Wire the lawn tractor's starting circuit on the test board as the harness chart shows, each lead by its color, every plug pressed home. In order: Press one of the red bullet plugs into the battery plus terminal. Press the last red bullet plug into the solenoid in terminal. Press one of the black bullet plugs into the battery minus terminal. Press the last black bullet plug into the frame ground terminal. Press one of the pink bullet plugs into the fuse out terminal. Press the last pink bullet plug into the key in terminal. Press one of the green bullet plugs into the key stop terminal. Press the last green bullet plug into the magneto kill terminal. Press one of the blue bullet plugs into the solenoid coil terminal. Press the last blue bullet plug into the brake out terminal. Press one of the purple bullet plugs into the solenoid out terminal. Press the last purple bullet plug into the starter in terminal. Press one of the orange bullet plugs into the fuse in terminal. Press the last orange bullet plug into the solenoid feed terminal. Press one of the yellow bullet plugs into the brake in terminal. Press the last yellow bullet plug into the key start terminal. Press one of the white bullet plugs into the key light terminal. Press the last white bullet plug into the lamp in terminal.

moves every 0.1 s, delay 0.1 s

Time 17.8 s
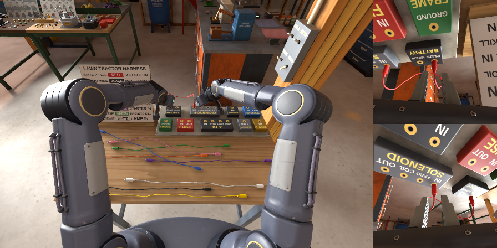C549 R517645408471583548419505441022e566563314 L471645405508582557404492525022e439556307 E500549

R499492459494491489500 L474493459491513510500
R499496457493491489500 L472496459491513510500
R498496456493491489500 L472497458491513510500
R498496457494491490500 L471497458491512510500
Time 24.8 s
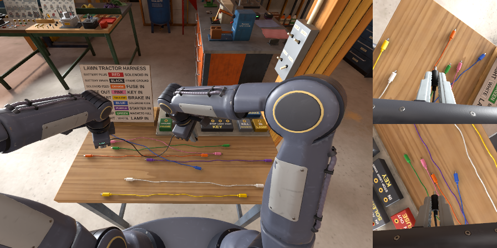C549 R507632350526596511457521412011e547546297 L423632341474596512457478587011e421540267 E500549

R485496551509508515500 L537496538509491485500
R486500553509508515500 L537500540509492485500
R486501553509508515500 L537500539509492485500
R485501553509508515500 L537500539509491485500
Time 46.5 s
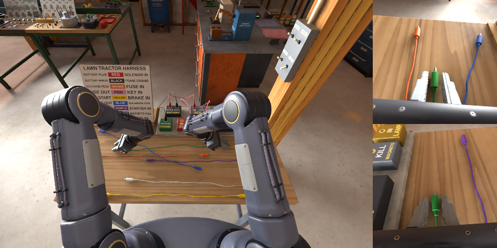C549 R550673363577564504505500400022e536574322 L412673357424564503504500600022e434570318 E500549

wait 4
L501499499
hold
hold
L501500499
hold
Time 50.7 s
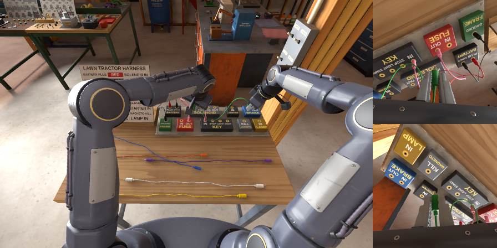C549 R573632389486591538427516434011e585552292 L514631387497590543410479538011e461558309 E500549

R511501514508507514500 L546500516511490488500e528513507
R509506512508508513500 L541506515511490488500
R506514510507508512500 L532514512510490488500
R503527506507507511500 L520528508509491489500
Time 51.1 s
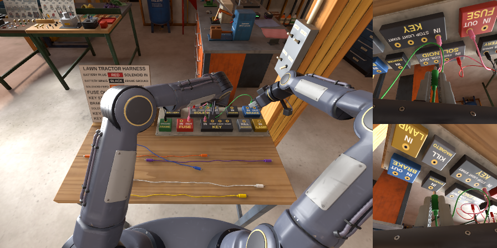C549 R577635395474583550417507444011e592557293 L532634394505582557402491520011e472563311 E500549

R501539503506505509500 L509539505508493492500
R499542501504503506500 L502542502505496495500
R498541500502502503500 L500541500503498497500
R498530500 L498531500
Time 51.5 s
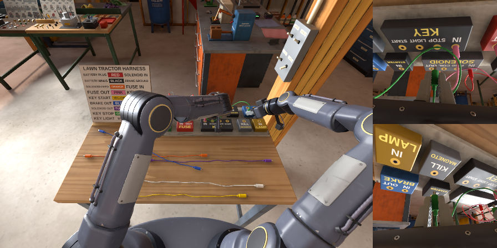C549 R577653396469577556414502450011e600566297 L535652396507577564401498513011e480568312 E500549

R498518499 L498519499
R499508499 L498509498
R499502499
hold
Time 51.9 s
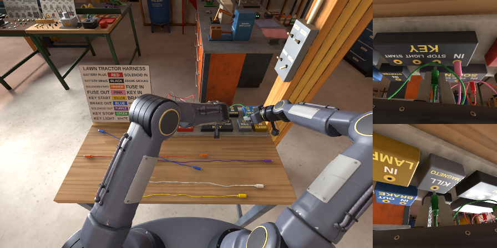C549 R577658396469577556414502450011e601569299 L535657396507576564401499513011e482570312 E500549

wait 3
R499498499 L498499499
hold
R498498499 L498499499
hold
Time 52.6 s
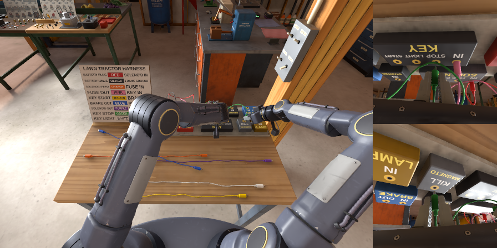C549 R577658396469577556414502450011e601569299 L534657396507577564401498513011e482570312 E500549

hold
hold
L498502500
L498505501
L498505501
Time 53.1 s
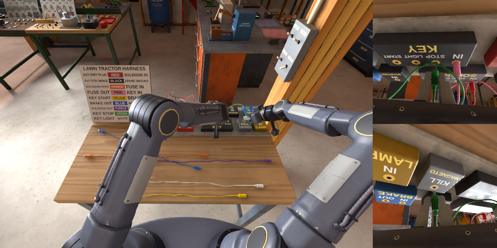C549 R577658396469577556414502450011e601569299 L534659396507577564401499513011e482571313 E500549

L499503500
L500502497
L500500494
L501499493
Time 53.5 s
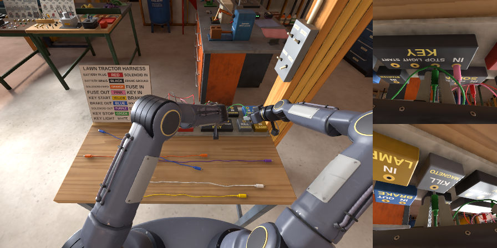C549 R577658396469577556414502450011e601569299 L534660396507577564401498513011e483571313 E500549

L501499493
L500499495
hold
L498498501
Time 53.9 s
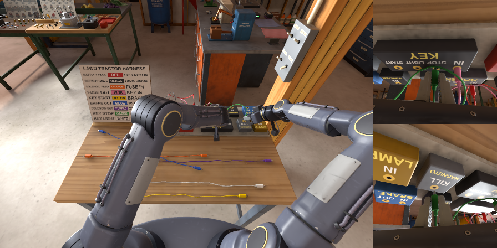C549 R577658396469577556414502450011e601569299 L535660394507576564401498513011e483570312 E500549

L498497504
L498497505
L498497504
hold
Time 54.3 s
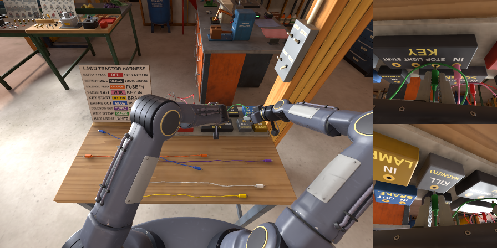C549 R577658396469577556414502450011e601569299 L534659396507577564401499513011e482571313 E500549

hold
L498499499
hold
hold
R499501499500500501500 L499499499500500499500
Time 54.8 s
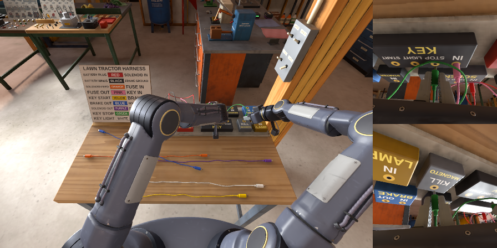C549 R577658396469577556414502450011e601569299 L534659396507577564401498513011e482571313 E500549

R499503500500500502500 L499500499500500498500
R499505500 L499503499
R499507499 L499505499
R499508499500500500500 L499508498
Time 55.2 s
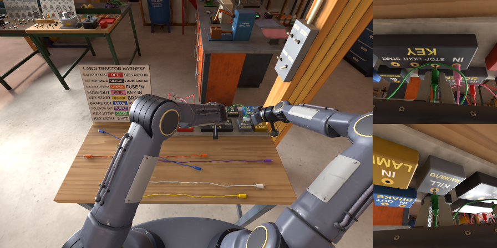C549 R577660397468576556414500450011e602571299 L534660396508576564401500513011e482571313 E500549

R500510498 L499510498e503508504
R500514499 L499514499e503509505
R500516499 L499516499e504510505
R499515499 L499515499e503509504
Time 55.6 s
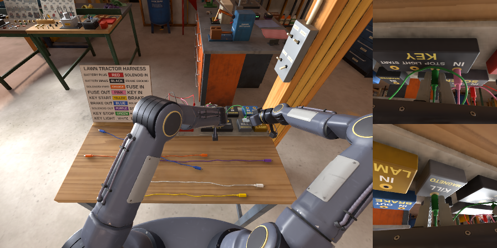C549 R577663398467575558414501450011e604574301 L534663397509575565401500513012e484573315 E500549

R500511499 Le500506503
R500505499 L499504499
R500499499 L499498498
R499498499 L499497498
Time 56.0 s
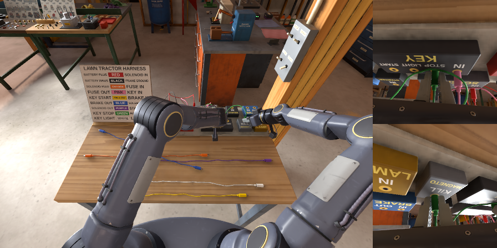C549 R577662397467576557414500450011e603573300 L534662397508576564401500513011e483572314 E500549

hold
hold
R500498498500500500511 L499497498501500500511
hold
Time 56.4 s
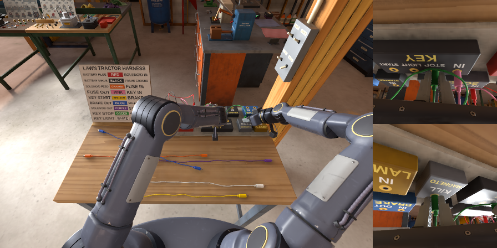C549 R577662397467576556414500450011e603572300 L534662396508576564401500513011e483572313 E500549

L499497498500500500500
hold
R499498499
hold
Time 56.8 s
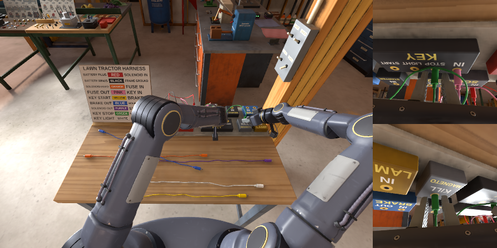C549 R577662397467576556414500450022e603572300 L534662396508576564401500513022e483572313 E500549

R499498498 L498498498
R501494495 L498494495
R504486490500500499500 L498487488500501500500
R508477484499499498500 L497478481499502502500
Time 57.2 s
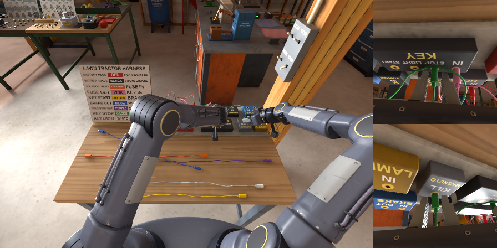C549 R578659395468576556414500450022e602570297 L534659394508576564401500513022e482569311 E500549

R509470479497498497500 L494470477498505504500
R508465476496496495500 L491466476496508506500
R501468476495495493500 L482469479495511508500
R492476476494495492500 L471477485494513510500
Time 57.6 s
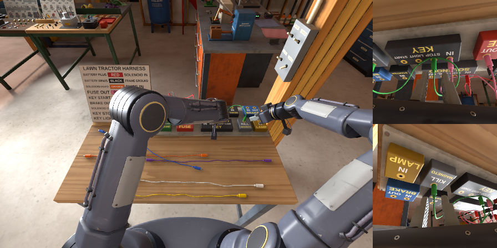C549 R582646386471581550416504445022e598558288 L530646385509580559403492524022e472559307 E500549

R482485477493494492500 L461486491494514511500
R475492478492494491500 L454492496494514510500
R472496478492494491500 L451496499493514510500e458497504
R471496477493494491500 L449497499493514511500e459500504
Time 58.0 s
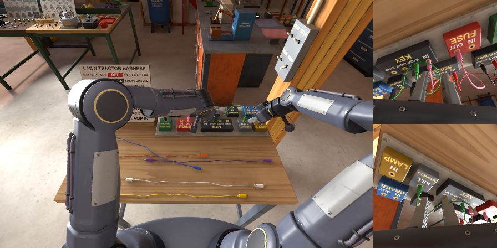C549 R572642376478590539422508438022e590551285 L511642382507586550413481545022e455555307 E500549

R471495477493494491500 L449497499494515511500
R472495478493494491500 L450496499494515511500
R471495478492494491500 L449495499493515512500
R472496478493494492500 L451496498494514511500
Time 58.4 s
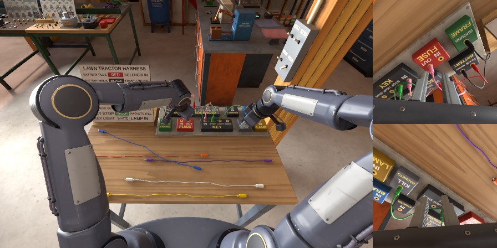C549 R561640366488595527429511430022e583546283 L490640382502592540429473565022e440554306 E500549

R471496477493493492500 L449496499494514511500
R471495477493493491500 L448496499494515511500
R472497479492494491500 L450498499493515511500
R472501480492494491500 L450501499493514511500
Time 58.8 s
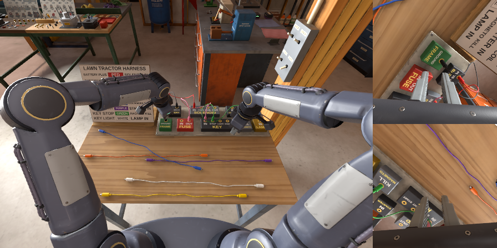C549 R548639357498599516438512422022e577544284 L468639382495595531450471582022e430555303 E500549

R473505482493494491500 L451505499494514511500
R473509484493494492500 L453509499494514511500
R473511485493494492500 L453511499494515511500
R473512486493494491500 L452512499494515512500e485509502
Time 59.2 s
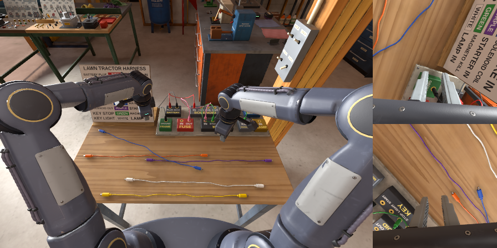C549 R537642350511599506447511416022e569545291 L447643381486596524474473593022e423557302 E500549

R473512485493494491500 L452512499494514511500
R472513485493494492500 L453512499494514511500
R473512485493494492500 L453512499494514511500
R474512485493494491500 L453513499494515511500
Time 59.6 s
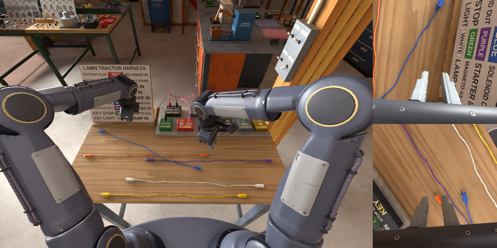C549 R525648344523597497456508410022e558548299 L426648381475595519499480598022e417560302 E500549

R473512486493494491500e471515523 L452513499494515511500
R473512486493494491500 L453511499494514511500
R475512486493494492500 L454511500494514511500
R475511486493494492500 L457511500495514511500
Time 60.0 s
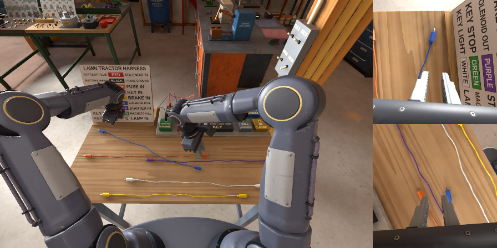C549 R513653338537592490466504406022e545555308 L405654381464592516523492597022e413563303 E500549

R480509488494496493500 L464508499496511509500
R486507491496497495500 L474505499497508506500
R493504495498498498500 L486502500498505504500
L495500499
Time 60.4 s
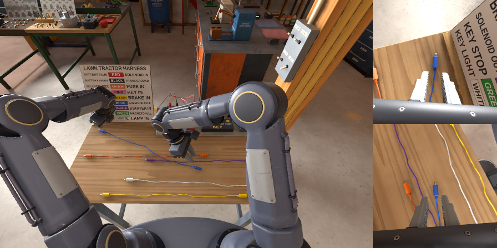C549 R507657334545588486471500404022e536560311 L394657381457589517536500593022e411565303 E500549

R500499499
hold
hold
hold
hold
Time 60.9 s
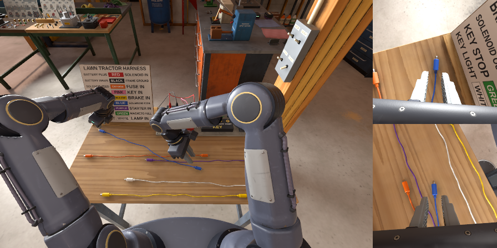C549 R506657334545588486471500404022e536560311 L393657381457589517536500593022e411565303 E500549

R503500500 L503499499
L504499499
R502500499
L501499499
hold
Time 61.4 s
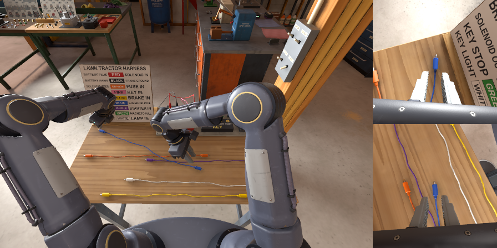C549 R507657334545588486471500404022e536560311 L394657381457589517536500593022e411565304 E500549

hold
R503503499499500498500 L499502500501500502500
R506507498499500494500 L496506501502500506500
R509512497498500490500 L492512503504500510500
R511517496496499487500 L489516505505499513500e507511515
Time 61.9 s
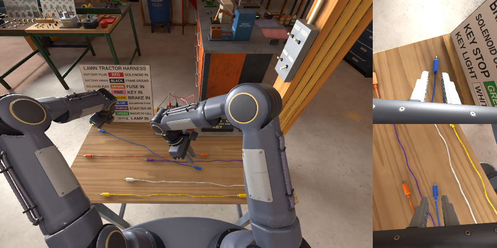C549 R508659334550585485471500404022e532563313 L392660382452585519536500593022e413567306 E500549

R513519495495499485500 L488519505506499514500
R512519496496500486500 L488519505506500514500
R510519496496500488500 L492517504505500513500
R506517497497499490500 L496515502504500510500
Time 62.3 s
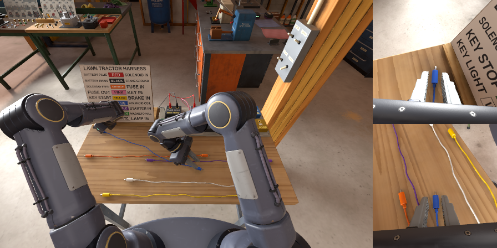C549 R513668333567572480471500404022e523573317 L387668384435572524535500594022e417573314 E500549

R503514498498499493500 L498512500503500507500
R502509499499500496500 L499509499502500505500
R502505499500500498500 L501505499
R501502499
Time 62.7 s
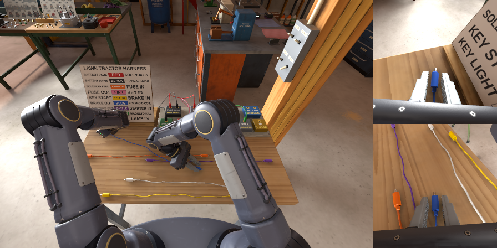C549 R514673332573564478472500404022e518579319 L386674385429565527536500593022e420577317 E500549

R500500499500500500500
hold
hold
hold
